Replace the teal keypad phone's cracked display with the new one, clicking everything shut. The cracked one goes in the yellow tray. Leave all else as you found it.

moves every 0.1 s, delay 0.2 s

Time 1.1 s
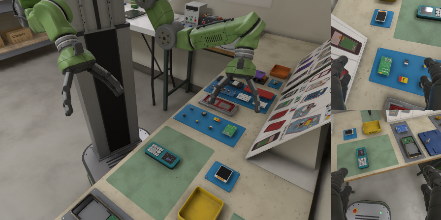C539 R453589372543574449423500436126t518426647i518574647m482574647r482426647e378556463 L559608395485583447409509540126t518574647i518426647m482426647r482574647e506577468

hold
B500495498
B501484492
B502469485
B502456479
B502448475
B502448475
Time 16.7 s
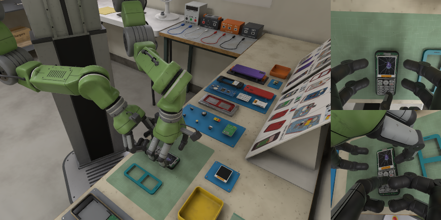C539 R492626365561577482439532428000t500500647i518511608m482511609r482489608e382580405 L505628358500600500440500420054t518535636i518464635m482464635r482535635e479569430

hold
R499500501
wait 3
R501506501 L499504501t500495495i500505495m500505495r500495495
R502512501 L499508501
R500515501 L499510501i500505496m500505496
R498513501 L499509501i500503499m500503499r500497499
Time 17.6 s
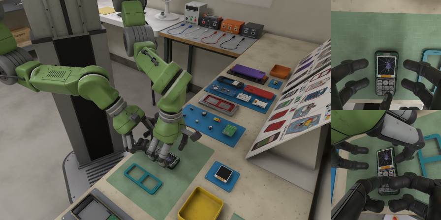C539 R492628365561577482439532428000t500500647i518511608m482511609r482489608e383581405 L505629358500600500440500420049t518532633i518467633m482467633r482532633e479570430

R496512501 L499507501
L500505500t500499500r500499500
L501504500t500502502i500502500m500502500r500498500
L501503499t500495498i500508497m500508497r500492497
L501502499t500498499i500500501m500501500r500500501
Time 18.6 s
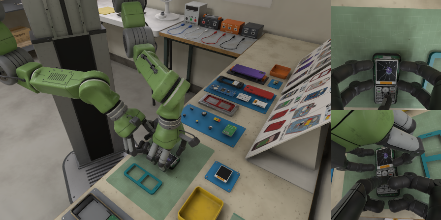C539 R493629365563575482439533428000t500500647i518511608m482511609r482489608e382581405 L505634358500600500440500420040t518528630i518472631m482472630r482528631e479571430

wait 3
Rt498501500 L501500499t500494500i500505500m500505500r500495500
Rt498500500
Rt498501499 Li500505500r500495500
Rt499501499 Li500505500m500505500r500495500
Rt499505497 Li500504500
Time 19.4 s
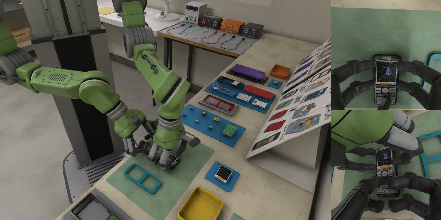C539 R493629365563575482439533428000t500499646i518511608m482511609r482489608e382581405 L505634358500600500440500420030t518523630i518476631m482476630r482524631e479570430

Rt499500499 Lt500499501r500499500
Rt499503499 Lt500502500i500501499m500501500r500498499
R495511500t499498501 Lt500499499i500506497m500506498r500493497
Rt499500500 Lt500495497i500512494m500511495r500487494
Rt499499500 Lt500491496i500517492m500516492r500482491
Rt498497501 Lt500493497i500516492
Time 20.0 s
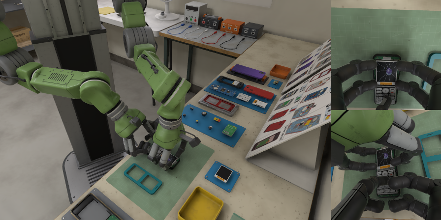C539 R493630365563576482439533428000t501498646i518511608m482511609r482489608e382581405 L505634358500600500440500420026t518521629i518479631m482479630r482524631e479570430

Rt498497501 Lt500498499i500514493m500513493r500483492
Lt500508504i500499500m500500501r500495499
Lt500506504r500494499
R500500500500500500500t498496501 L500500500r500493499
Rt498495501 Lt500500501m500501500r500493499
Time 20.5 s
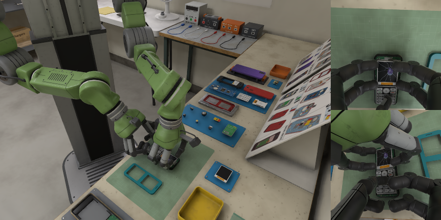C539 R493630365563576481439533428000t501498645i518511608m482511609r482489608e382581405 L505634358500600500440500420024t518520630i518480631m482479631r482524631e479570430

Rt498495501 Lm500502499r500493498
Rt499497502 Li500501500r500493498
Rt499497502 Lr500492497
Rt500497501 Lt500502500i500500499m500501498r500494497
Lt500509500i500494499m500495498r500500497
Rt500496501 Lt500511501i500492499m500494498r500502497
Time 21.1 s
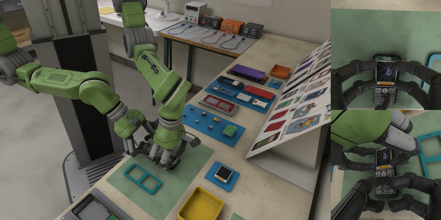C539 R493629365563575481439533428000t499495647i518511608m482511609r482489608e382581405 L505633358500600500440500420026t518520630i518478631m482478632r482523632e479570430

Lt500511501m500494499r500504498
Lt500504500i500497500m500497500r500505500
Lt500499500m500499501r500505502
Lt500497500
hold
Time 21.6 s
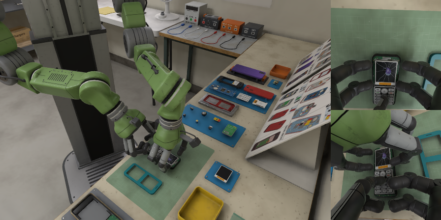C539 R493630365563576482439533428003t500492647i518511608m482511609r482489608e382581405 L505634358500600500440500420045t518532631i518471630m482471630r482526629e479571430

hold
Rt501500500
hold
L499499501
Rt500497501 L498498501
Rt501500500 L498499501
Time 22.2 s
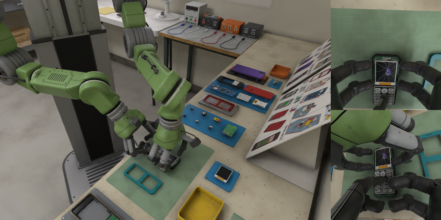C539 R493630365563576482439533428003t500492647i518511608m482511609r482489608e382581405 L505634358500600500440500420042t518529631i518471630m482471631r482528631e479570430

Rt500501500 L499501501
hold
Rt500504499 L500501501
Rt500505499
Rt500505499
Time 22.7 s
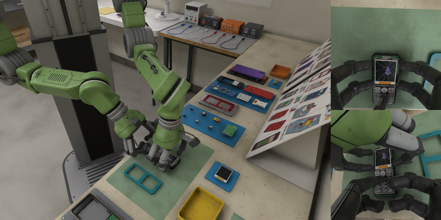C539 R493630365563576482439533428004t501492648i518511608m482511609r482489608e382581405 L505634358500600500440500420042t518529631i518471630m482471631r482528631e479571431

Rt500505499
Rt500504499
Rt499504499
Rt499505499
Rt499505499
Rt500507498 L498499501
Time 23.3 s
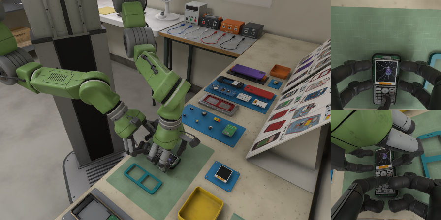C539 R493629365563575482439533428000t501497647i518511608m482511609r482489608e382581405 L505634358500600500440500420042t518529631i518471630m482471631r482528631e479571431

hold
Rt500506498
hold
Rt499502499
Lt500499500r500499500
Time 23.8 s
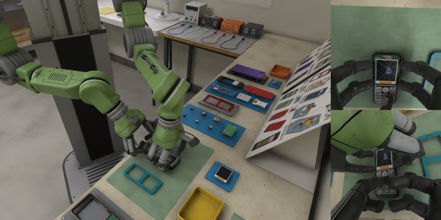C539 R493629365563575482439533428000t501503646i518511608m482511609r482489608e382581405 L504634358500600500440500420042t518529631i518471630m482471631r482528631e478571431

Lt500495500i500505501m500505500r500495500
Rt499500499
L500500500t500496500i500505500m500505500r500495500
Rt499499500 Lt500502500i500505500m500505500r500495500
Rt500504498 Lt500501499i500503499m500503499r500497499
Rt500500499 Lt500495497i500511495m500512495r500488495
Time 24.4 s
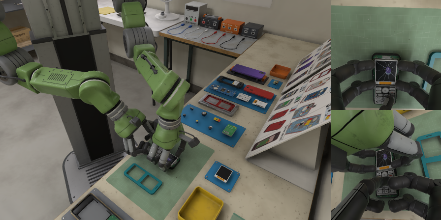C539 R493629364563575481439533428000t500502646i518511608m482511609r482489608e382581405 L504634358500600500440500420033t518525631i518476631m482476631r482524631e478571431

Rt500502498 Lt500488494i500519489m500519489r500480489
Rt500498500 Lt500487493i500522487m500523487r500476486
Rt500499500 Lt500488494
Rt500498500
Rt500495501
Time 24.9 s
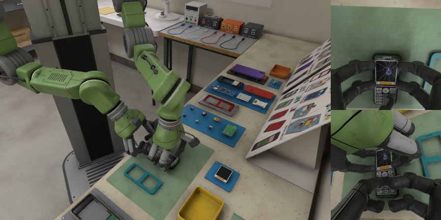C539 R493629365563575481439533428000t501502645i518511608m482511609r482489608e382581405 L504634358500600500440500420031t518524630i518477630m482476631r482524631e478571431

Rt500497501
Lm500522487
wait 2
Rt499498501 Lt500492496i500516492m500516492r500483491
Lt500498499i500505498m500505498r500494498
Rt499500501 Lt500501500i500499500m500499500r500501500
Lt500502500
Lt500503500i500497500m500497500r500503500
Rt500501500 Lt500503500i500497500m500497500r500504500
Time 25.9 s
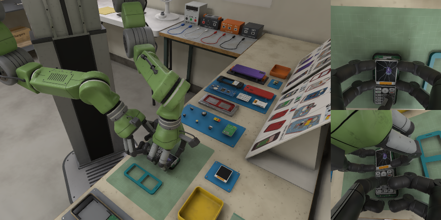C539 R493629365563575481439533428000t500500646i518511608m482511609r482489608e382581405 L504634358500600500440500420031t518524630i518477631m482476631r482524631e478571431

Lt500503500i500496500m500496500r500504500
Lr500504500
Lr500502500
Lt500500501i500499500
Rt500499500 Lt500500501i500499500r500499500
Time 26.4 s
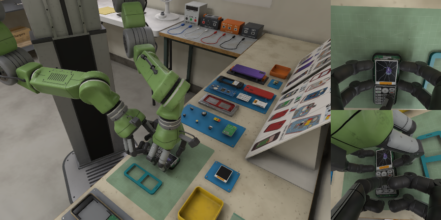C539 R493629365563575482439533428000t500501646i518511608m482511609r482489608e382581405 L504634358500600500440500420040t518528630i518472631m482472631r482529631e478571431

hold
L500499501
Rt499501500 L500497501
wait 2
Rt500501500 L499501501
Rt500499501
Rt500500501
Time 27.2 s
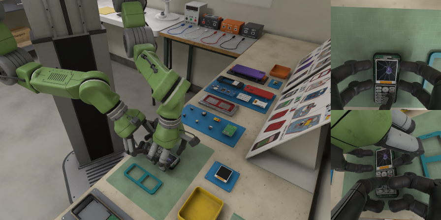C539 R493629365563575481439533428000t500501646i518511608m482511609r482489608e382581405 L505633358500600500440500420041t518528631i518472631m482471631r482529631e478570431

L500500500
Rt500499500
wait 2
Rt500499501 Lt500496500i500503500m500504500r500496500
Lt500495500i500505500m500505500r500494500
Rt500498501 L500499501i500505500m500505500
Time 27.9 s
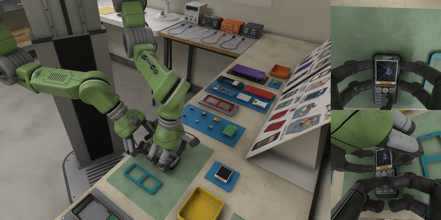C539 R493629365563575482439533428000t500501646i518511608m482511609r482489608e382581405 L505634358500600500440500420041t518528631i518472631m482472631r482529631e478571431

Lt500497500i500505500m500505500r500494500
Li500505500m500504500r500499499
Lt500498500r500500499
Lt500500499i500505498m500505498r500494497
Rt499499501 Lt500493496i500513494m500513494r500486494
Lt500488493i500520488m500521488r500479489
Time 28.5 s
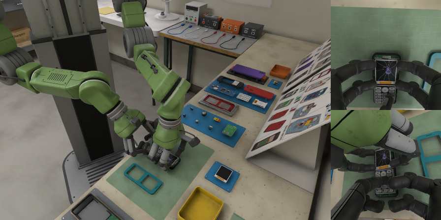C539 R493629365563575481439533428000t501500646i518511608m482511609r482489608e382581405 L505634358500600500440500420030t518524631i518478631m482478631r482523630e478571431

Lr500478489
Li500520489m500520489r500479490
Lt500489494i500519490m500519490r500480491
Rt500498501 Lt500490494i500518490m500518490r500481491
Lt500490495i500517491m500518491r500482492
Lt500491495m500517491
Rt500497501 Li500516491r500483492
Li500516492m500516492
Li500515492
Lt500492495r500484493
L499499501
L499498501
L499497501
L500496500
Rt499499500 L500496501
L500495501
